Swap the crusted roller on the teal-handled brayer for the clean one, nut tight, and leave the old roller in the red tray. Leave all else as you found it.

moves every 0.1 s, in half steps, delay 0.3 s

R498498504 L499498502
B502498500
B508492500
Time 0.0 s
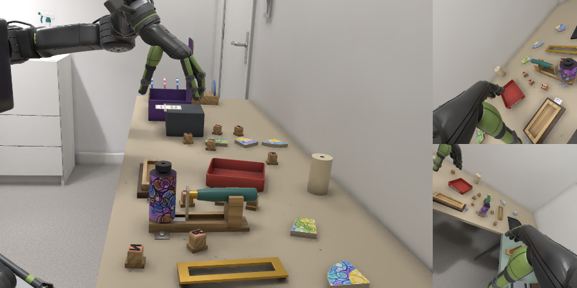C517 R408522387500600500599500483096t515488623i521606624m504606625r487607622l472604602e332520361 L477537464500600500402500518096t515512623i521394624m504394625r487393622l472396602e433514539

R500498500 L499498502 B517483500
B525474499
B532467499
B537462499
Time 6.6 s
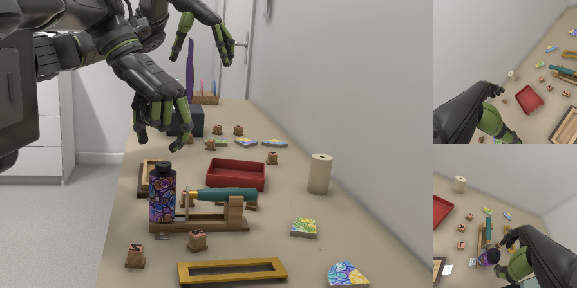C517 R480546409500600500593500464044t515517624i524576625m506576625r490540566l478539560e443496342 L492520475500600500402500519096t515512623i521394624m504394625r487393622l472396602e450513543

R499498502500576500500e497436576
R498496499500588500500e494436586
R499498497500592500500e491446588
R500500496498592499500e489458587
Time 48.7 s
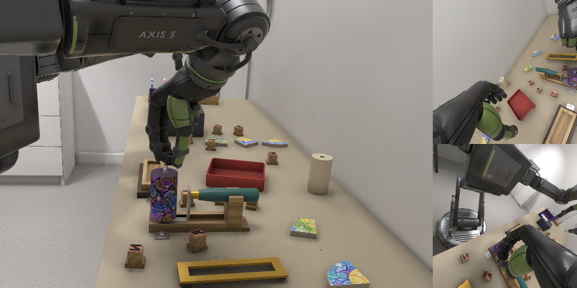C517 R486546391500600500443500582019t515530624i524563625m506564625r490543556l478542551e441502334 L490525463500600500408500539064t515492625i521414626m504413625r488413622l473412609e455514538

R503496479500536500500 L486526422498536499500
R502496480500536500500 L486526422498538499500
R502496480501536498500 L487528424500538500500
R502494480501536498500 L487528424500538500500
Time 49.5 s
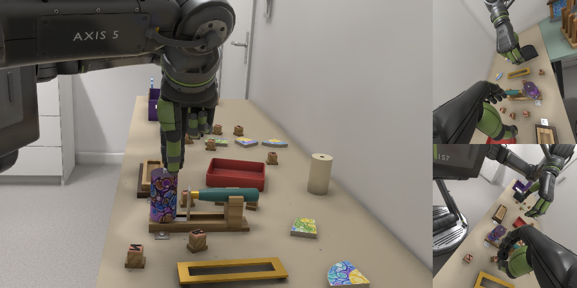C517 R488545382500600500496500600019t515530624i524563625m506564625r490543556l478542551e429504320 L485538429500600501444500583064t515492625i521414626m504413625r488413622l473412609e469520519

R502496480500536500500t502511497 L487542432497534501500e517522452
R503496481500536500500 L490562447498526499500e512534466
R502494483500536500500e487496491 L492572468498516499500e506544481
R502494483498536499500e473488487 L495570488500508500500
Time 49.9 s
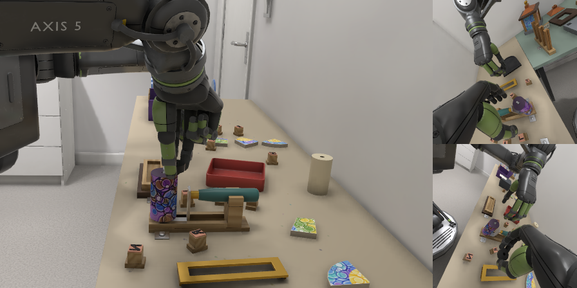C517 R489545378499600500523500597019t515530624i524563625m506564625r490543556l478542551e423502316 L482545412499600500469499595064t515492625i521414626m504413625r488413622l473412609e475524507

R502494483499536497500e471482491 L498558499
R501494485501534498500 L498544504
R500496488500526500500 L498528504
R500496496 L499512502
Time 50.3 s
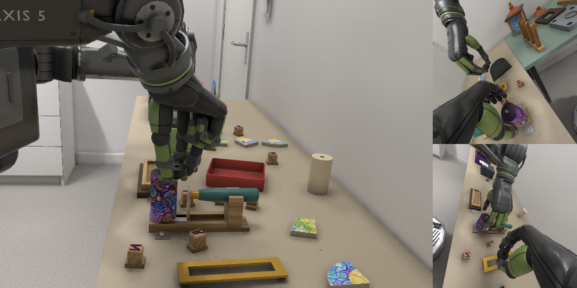C517 R490544373500600500549500587019t516529624i524563625m506563625r490543556l478542551e416499313 L482560408500600501477499597064t515492625i521414626m504413625r488413622l473412609e475533504

R500498500500504500500
hold
R497498501
Rt499512497m500493497
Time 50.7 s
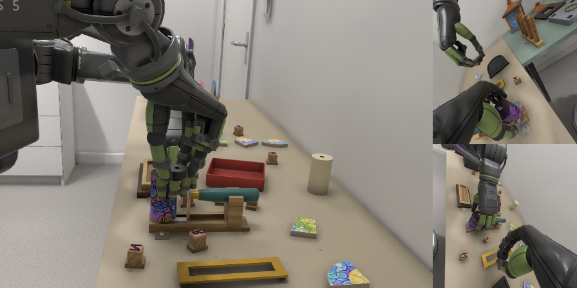C517 R491544372500600500559500581019t516529624i524563625m506563625r490543556l478542551e414498312 L482564408500600501476499597064t515492625i521414626m504413625r488413622l473412609e475535505

hold
R498498504 L497498505
hold
hold
R498496504t500511497i499496499
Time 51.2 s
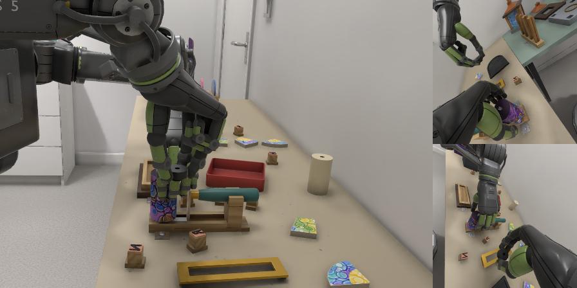C517 R491544371500600501559500581019t515529624i524563625m506564625r490543556l478542551e414498312 L482564408500600501476499597064t515492625i521414626m504413625r488413622l473412609e475535505

hold
L499496502t500498500i500502500m500504500r500503500l500501500
Lt500489500i500511500m500512500r500512500l500509500
L500496500m500512500r500512500
L501498498498498499500t500490500i500511500m500512500r500512500l500506499
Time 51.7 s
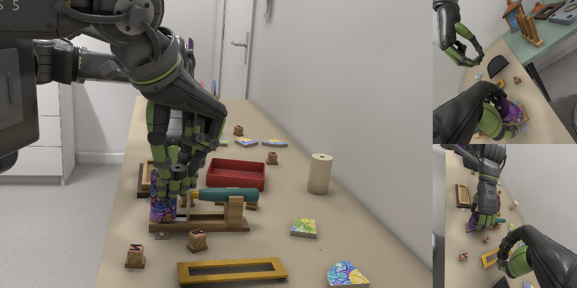C517 R491544372500600500559500581019t515529624i524563625m506564625r490543556l478542551e414498312 L482564408500600501476499597063t515492625i521414626m504414625r488414622l473412610e475535505

L500498500t500490500m500505500r500505500l500507499
L499498502500498500500t500495500i500506500m500505500r500505500l500509500
Lt500497499i500504499m500502499r500506500l500509500
Lt501481495i500512497m500507498r500505500
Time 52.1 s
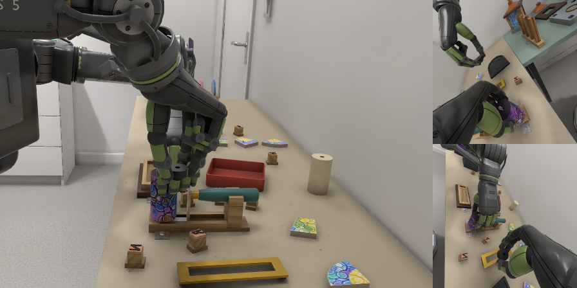C517 R491544372500600500559500581019t515529624i524563625m506564625r490543556l478542551e414498312 L482564408500600500475500597039t515481625i521426626m504427626r488428622l473423610e475535505

L497498501500498500500t503464487i499519494m500511496
Lt504458483i499522493m500513496
Li499523493
L498490504t504460483i499526492m501516495r500502500l500502500
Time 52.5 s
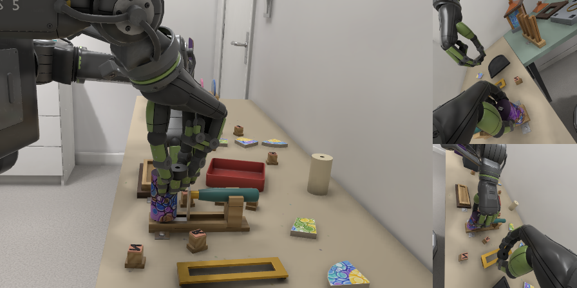C517 R491544372500600500559500581019t515529624i524563625m506564625r490543556l478542551e414498312 L482564408500600500474500597036t515479624i521428625m504428625r488433622l473431610e475535505

L498480504t504462485
L499464502t503465487i499524493m501516495
L499450502t503468489i499521495m501514496
L499436502t502472491i499519495m501513496
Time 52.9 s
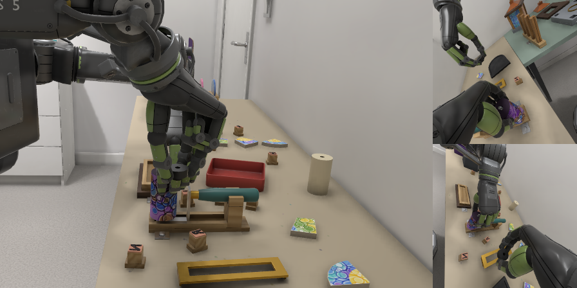C517 R491544372500600500559500581019t515529624i524563625m506564625r490543556l478542551e414498312 L482562408500600500474500597035t515477624i521427625m503427626r488435622l473433610e475534505

L499430502t502475492i499518495
L500428500t501477493i499517495m501512496
L497432501t501478494i499516496
L497444501t501474493i499517496e500466491
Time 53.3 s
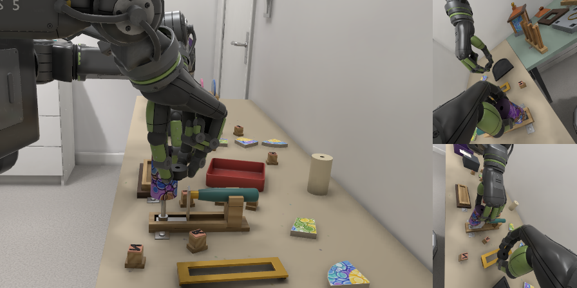C517 R491544372500600500559500581019t515529624i524563625m506564625r490543556l478542551e414498312 L482550408500600500474500597036t516477624i521427626m503427626r488435622l473433610e476528503

L499460502t502470491i499518496e499474497
L499478502t502468489i499519495m501512496
hold
hold
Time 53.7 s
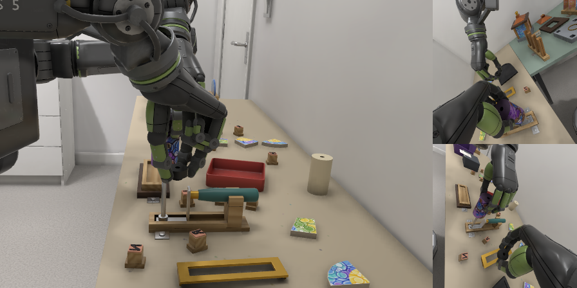C517 R491544372500600501559500581019t515529624i524563625m506564625r490543556l478542551e414498312 L482539408500600500474500597036t515479624i521428625m503428625r488435622l473433610e476521501

L498498504
L498498504500498500500
L506498515500492500500
L516498529500484500500t502470490
L524498547498476499500
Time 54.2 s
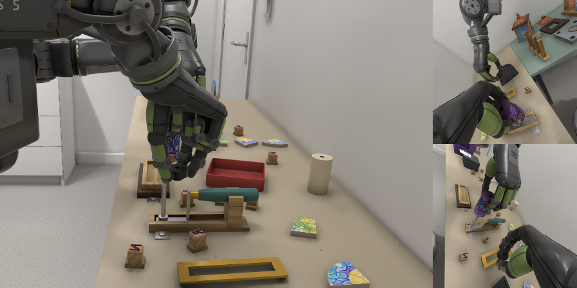C517 R491544372500600500559500581019t515529624i524563625m506564625r490543556l478542551e414498312 L482538408500600500474500597036t515478624i521428626m504428625r488435622l473433610e476520501

R498498504 L529498559498468499500t502471491i500518495
L534502564500464500500
L535504565500464500500
L535508565500466500500
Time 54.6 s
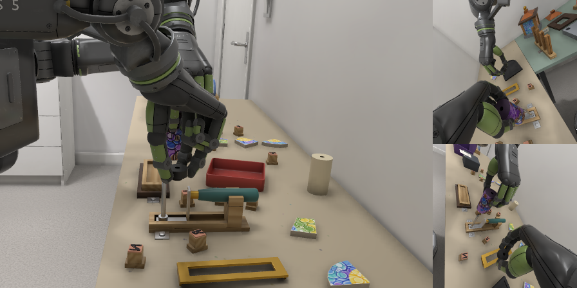C517 R491544372500600501559500581019t515529624i524563625m506564625r490543556l478542551e414498312 L486538415500600500461500592036t515478624i521428626m504428625r488435622l473433610e474521509

L536510563502464501500
L536512563503464499500
L534514564501464498500e478498540
L534516564500464500500
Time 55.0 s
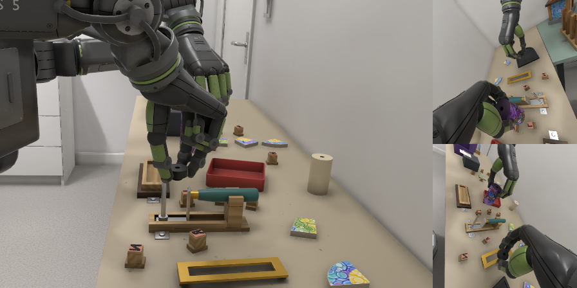C517 R491544372500600500559500581019t515529624i524563625m506564625r490543556l478542551e414498312 L494540429500600500438500578036t515478624i522428626m504428625r488435622l473433610e470522519

L534514564500466500500
L535516562500466500500
L536514563501464498500
L535514565501464498500
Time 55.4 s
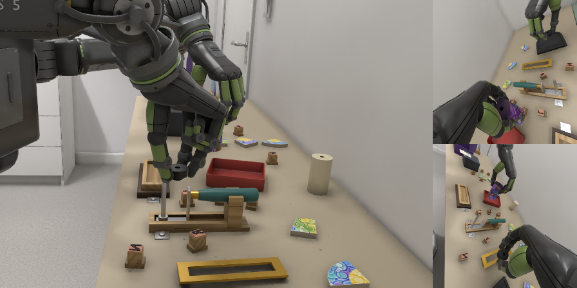C517 R491544372500600500559500581019t515529624i524563625m506564625r490543556l478542551e414498312 L502544442500600500419500558036t515478624i522428626m504428625r488435622l473433610e465523528

L535516562500464500500
L532524558502466501500
L529530555503470499500
L519532536501480498500
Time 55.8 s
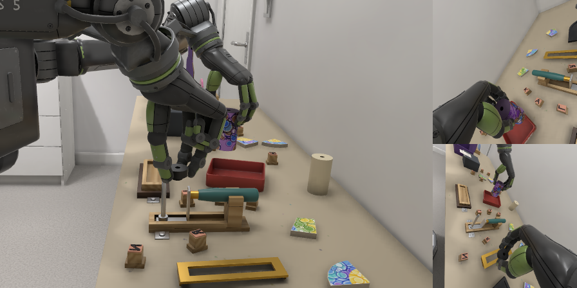C517 R491544372500600500559500581019t515529624i524563625m506564625r490543556l478542551e414498312 L510547456500600500406500535036t515478624i522428626m504428625r488435622l473433610e461525534

L506530515
L497518501t502472492
L496506498500500500500
L498498499
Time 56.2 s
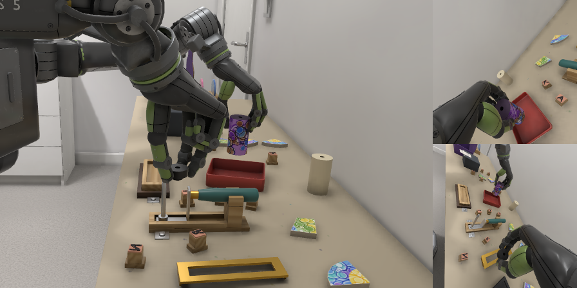C517 R491544372500600500559500581019t515529624i524563625m506564625r490543556l478542551e414498312 L516554466500600500401500517036t515478624i522428626m504428625r488435622l473433610e458528537

hold
hold
L498512499
L496530498e498504504
L496542498
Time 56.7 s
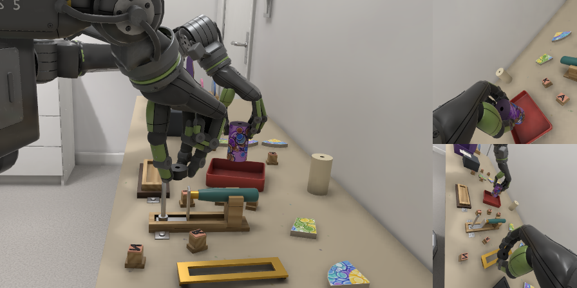C517 R491544372500600500559500581019t515529624i524563625m506564625r490543556l478542551e414498312 L515556466500600500401500517036t515479624i522429625m504428625r488435622l473433610e458528537

L496542500
L498534499
L498526499
L497512501
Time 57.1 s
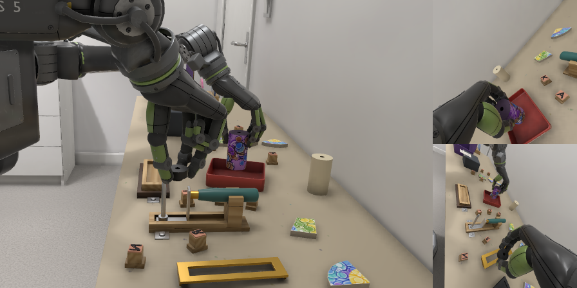C517 R491544372500600500559500581019t515529624i524563625m506564625r490543556l478542551e414499312 L515563465500600500401500516036t515479624i522429625m504428625r488435622l473433610e457531538

L497502501
Lt503470491
hold
Lt502474493i498515496m501510497
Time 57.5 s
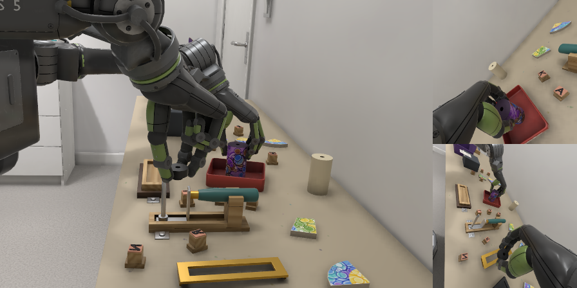C517 R491544372500600500559500581019t515529624i524563625m506564625r490543556l478542551e414499312 L515568465500600500401500516036t515479624i522429625m504428625r488435622l473433610e457532538

Lt501489498i499506499m500504499
Lt500501500i500499500m500499500r500499500l500499500
L498502499500498500500t500503500i501497500m500497500r500497500l500497500
L498500499t500504500i501496500m500495500r500495500l500495500
L497490501t500513500i500486500m500486500r500485500l499480500
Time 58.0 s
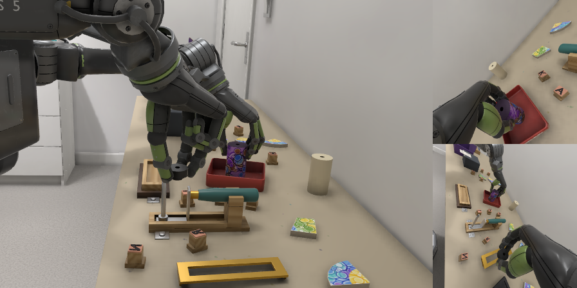C517 R491544372500600500559500581019t515529624i524563625m506564625r490543556l478542551e414499312 L515568465500600500401500516037t515480624i521428625m504428625r488435622l473433610e457532538

L497472501t500513500m500488500l500480500
L498452499t500508500i499492500m500492500r500486500
L500438500500498500500r500491500
L514436496500490500500
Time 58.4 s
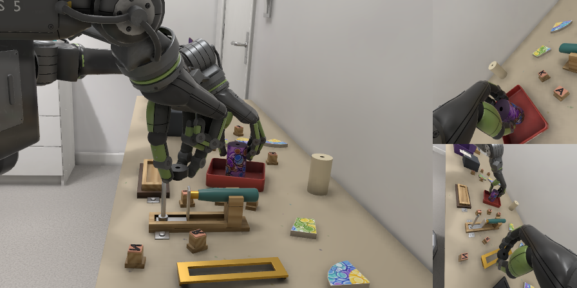C517 R491544372500600500559500581019t515529624i524563625m506564625r490543556l478542551e414499312 L515567465500600500401500516056t515488625i522418626m504418626r488425622l472419611e457531538

L531446494500480500500
L541466491500470500500
L547484489501466498500
L550496488501464498500
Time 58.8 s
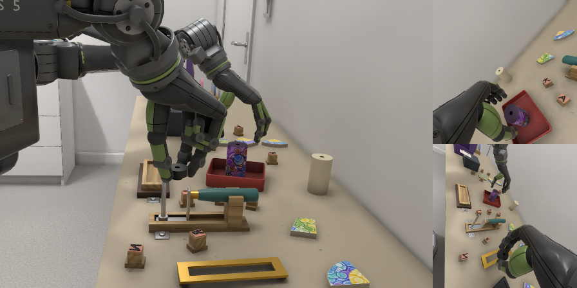C517 R490544372500600500559500581019t515529624i524563625m506564625r490543556l478542551e414499312 L517555465500600500401500511065t515493625i521414626m504414625r488414622l473412610e461527534

L551498489500464500500e532488445
L549498490500466500500e531488444
L550498488501466498500e526486444
L551500489501464498500e524488440
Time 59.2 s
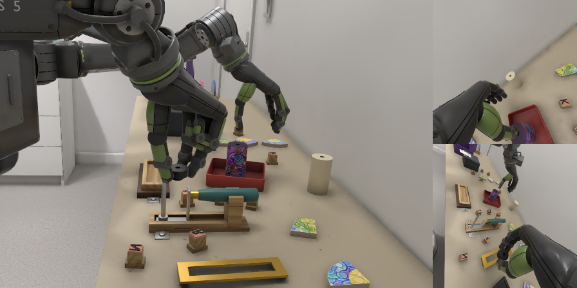C517 R491544372500600500559500581019t515529624i524563625m506564625r490543556l478542551e414498312 L528552462500600500401500485065t515493625i521414626m504414625r488413622l473412610e468525523

L550498491501464498500e526492432
L549494490501466498500
L549498490501466498500
L550500491501464498500
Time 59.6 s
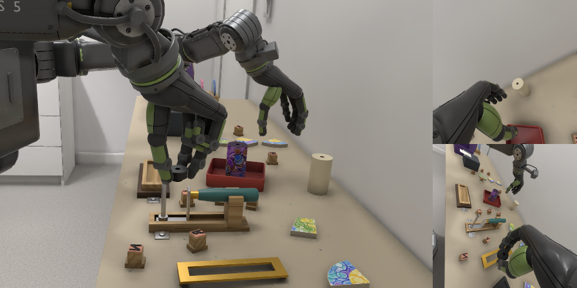C517 R491544372500600500559500581019t515529624i524563625m506564625r490543556l478542551e414498312 L540553460499600500409499459065t515493625i521414626m504414625r488413622l473412610e474522510

L551498489501464498500
L547508489500468500500
L543518492499470497500
L527524496501478498500
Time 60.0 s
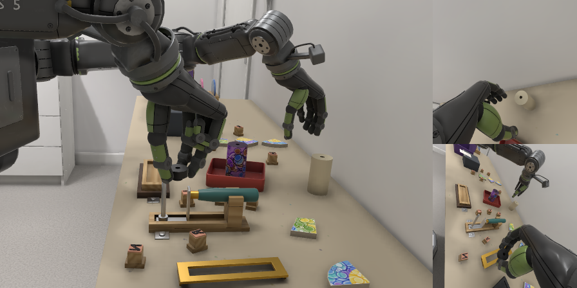C517 R491544372500600500559500581019t515529624i524563625m506564625r490543556l478542551e414497312 L551552458499600500423500437065t515493625i521414626m504414625r488413622l473412610e477520492

L509526500
L501520503
hold
hold
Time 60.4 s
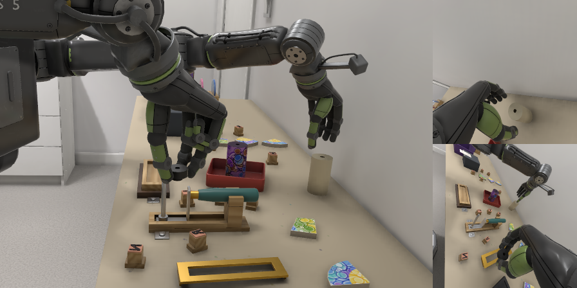C517 R491544372500600500559500581019t515529624i524563625m506564625r490543556l478542551e414497312 L559557456499600500436499423065t515493625i521414626m504414625r488413622l473412610e477520477

hold
L500510500
L505524498
L503532499
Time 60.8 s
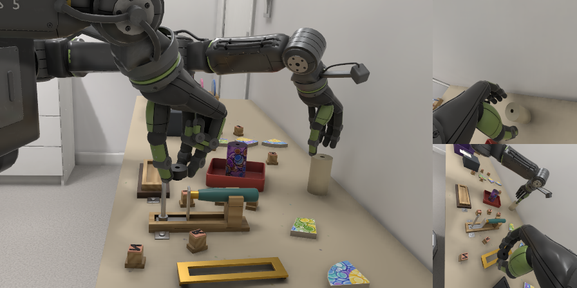C517 R491544372500600500559500581019t515529624i524563625m506564625r490543556l478542551e414497312 L559559456499600500436500423065t515493625i521414626m504414625r488413622l473412610e477521477

L500534500
L497532501
L496524503
Rt501511496i499497499 L496512503
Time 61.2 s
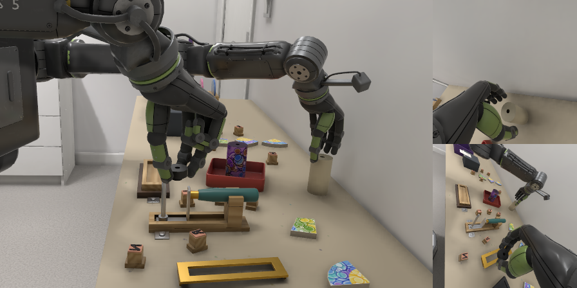C517 R491544372500600501559500581019t515529624i524563625m506564625r490543556l478542551e414497312 L560564455499600500436500423065t515493625i521414626m504414625r488413622l473412610e477524476

hold
hold
Rt501514496i499495499m499492497
Rt501518495i499493498m499490496 Lt500494500i500505500m500506500r500506500l500502500
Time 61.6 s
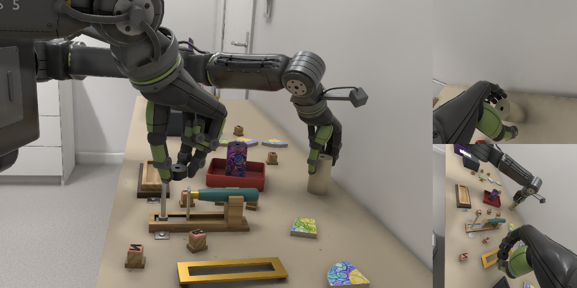C517 R491544372500600500559500581019t515529624i523563625m506564625r490543556l478542551e414497312 L560569455499600500436500423065t515493625i521414626m504414625r488413622l473412610e477526476

Rt501519494m500489495 L499496502t500488500i500511500m500512500r500512500l500509500
Ri499491497m500488495 Lt500488500i500511500m500512500r500512500
Rt500518494 L499496502t500489500i500512500m500512500r500512500
Rt500517495i499492498m500489496 L499498502500498500500t500490500i500506500m500505500r500506500l499506499
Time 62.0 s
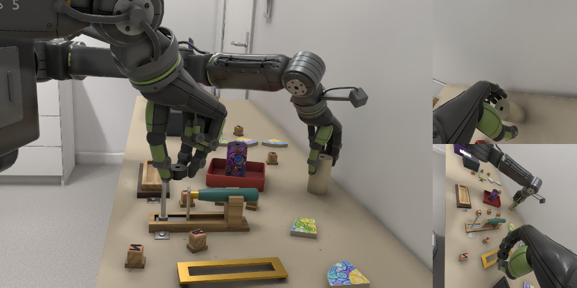C517 R491544372500600500559500581018t516530623i523563625m505564625r490543556l478542551e414497312 L560569455499600500436500423059t515490625i521417626m504417626r488416622l473415610e477526476

Lt500499500i500506500m500500499r500506500l500509499
Rt500516495i499494498m500490496 Lt501486497i500508498m500504498r500504500
Rt500515496 L496498503498498499500t503471491i499516496m501510497l500505500
Rt500513496i499495498m500491496 Lt504464487i499519494m501512497
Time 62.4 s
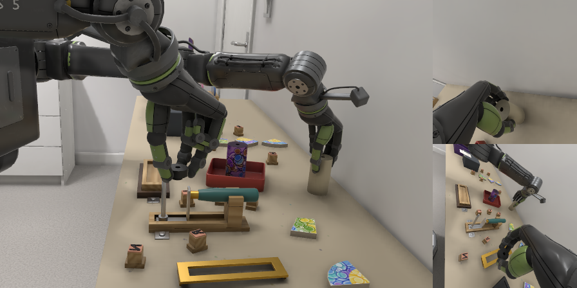C517 R491544372500600500559500581018t515530624i524563625m506564625r490543556l478542551e414497312 L560569455499600500436500423038t515480625i521427626m504427626r488430622l472425610e477526474

Ri499496499 L496498503500498500500t503472491i499516495m500510497
Rm500492497 L496496503t502471491i499519495m500513497r500503500l500503500
L498482504t502472491
Rm499491497 L498464504t502473491
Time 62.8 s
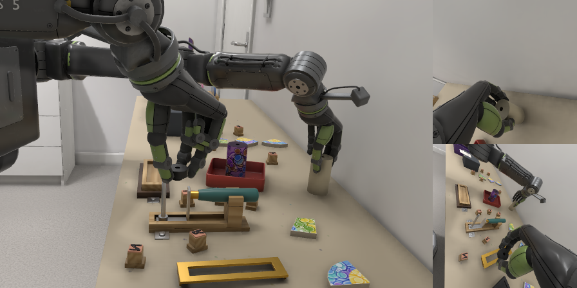C517 R491544372500600500559500581019t515530624i524562625m506563625r490543556l478542551e414497312 L560569455500600500437499422035t516477624i521428626m504427625r488433622l472431609e477526475

L497436501t501474492i500518495m501512496
L496414500
L490402497501504498500t502472491
L483404493501510498500t502470490i499519495
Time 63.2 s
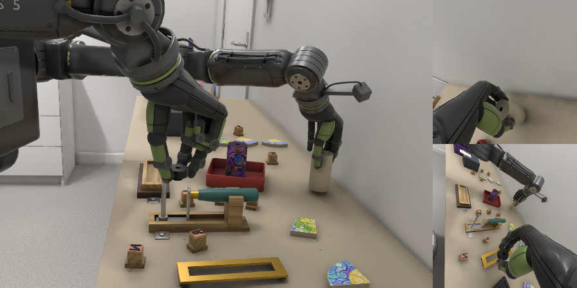C517 R491544372500600500559500581019t515530624i524563625m506564625r490543556l478542551e414497312 L560564455499600500437499422035t516478624i521428626m503427626r488436622l472434609e477522473

L470420488500522500500t502469490e499464543
L459440482499530502500t502470490m501512496
L454458480499534502500
L453468474498536499500t502471491i499518495
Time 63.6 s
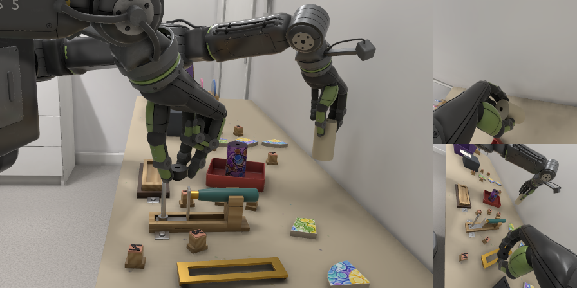C517 R491544372500600501559500581019t515530624i524563625m506564626r490543556l478542551e414498312 L558544453500600500433500426035t516478624i522429625m504427626r488436622l472434609e476513475

L451484473499538502500
L451494473499538502500t502472491
L451498473499538502500t502473492i499517496m500512497
L453498474500538500500m500511497
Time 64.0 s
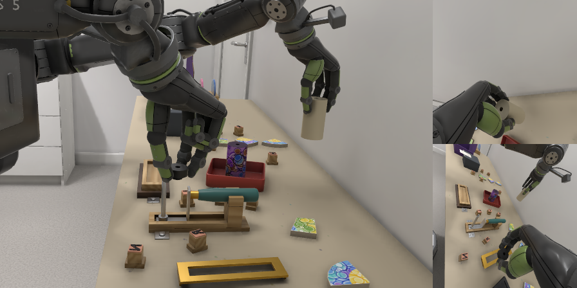C517 R491544372500600500559500581019t515530624i524563625m506564626r490543556l478542551e414498312 L549536448501600500416501446035t516478624i522429626m504427626r488436622l472434609e476512489

L453496474500538500500t501474492
L453496474499538502500e496502528
L453498474499536502500t501476493i499516496
L451498473499536502500
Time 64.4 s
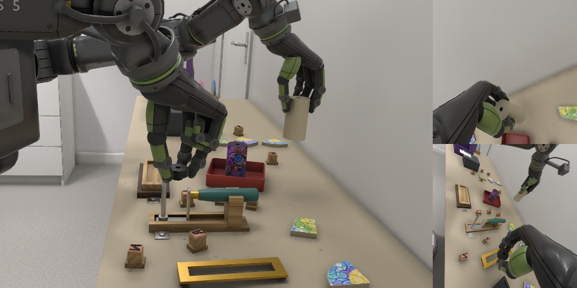C517 R491544372500600501559500581019t515530624i524563625m506564626r490543556l478542551e414498312 L539536442500600501404501472035t516478624i522428626m504427626r488436622l472434609e476514498

L451498473499538502500
L453496474500538500500
L453498474500538500500
L453498474499538502500
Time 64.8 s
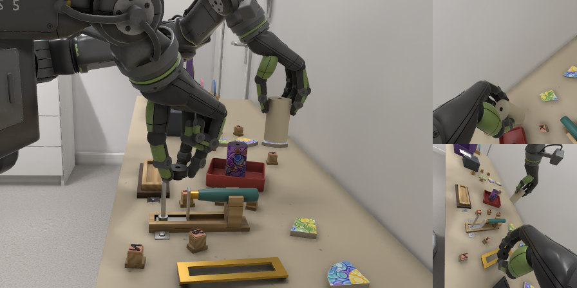C517 R491544372500600500559500581019t515530624i524563625m506564626r490543556l478542551e414498312 L528536436500600501400500499036t515478624i522429626m504427626r488436622l472434609e475516503

L453498474499536502500
L453496474500536500500
L451496473498538499500
L451496473499538502500
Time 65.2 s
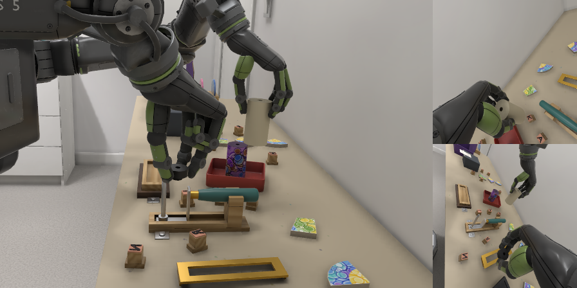C517 R491544372500600500559500581019t515530624i524563625m506564626r490543556l478542551e414498312 L518536430500600501404500528035t515478624i522429626m504427626r488436622l472434609e474518505

L453498474499538502500e500502500
L453498474500538500500
L453496474500536500500
L451496473499536502500
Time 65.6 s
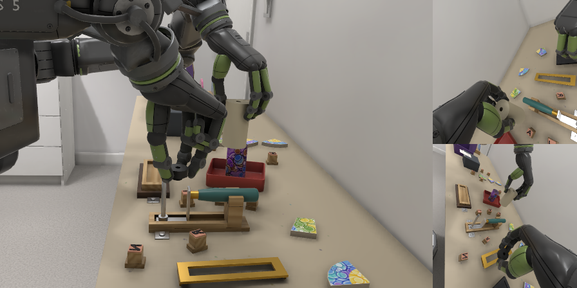C517 R491544372500600500559500581019t515530624i524563625m506564626r490543556l478542551e414498312 L508536424500600501415500553035t515478624i522429626m504427626r488436622l472434609e474519506

L451498473499538502500
L453498474500538500500
Rt501512497i499494498m500490496 L453496474500536500500
L453498474499536502500
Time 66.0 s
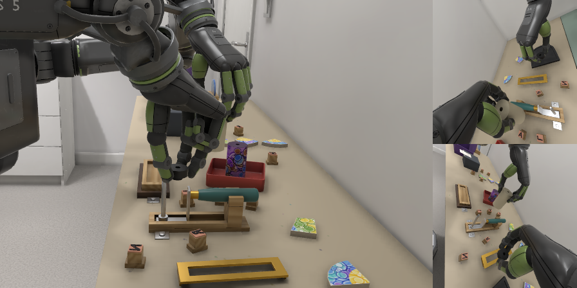C517 R491544372500600500559500581019t515530624i524563625m506564626r490543556l478542551e414498312 L498536418500600501434500575035t515478624i522429626m504427626r488436622l472434609e475521505

L451498473499538502500
L453498474498538499500t502475493
L464506483498528499500
Ri499496499m500492496 L480518491500514500500
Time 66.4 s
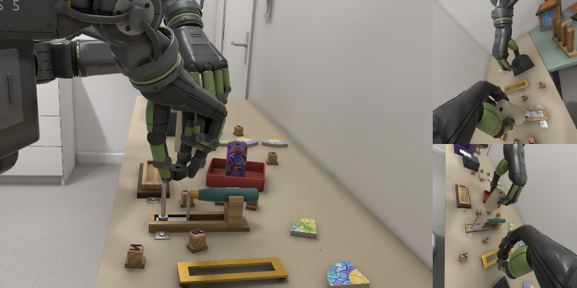C517 R491544372500600500559500581019t515529624i524562625m506563625r490543556l478542551e414498312 L488536412500600501457499590035t515478624i522429626m504427626r488436622l472434609e476523501

L492514498500506500500
hold
L498498504499500502500
hold
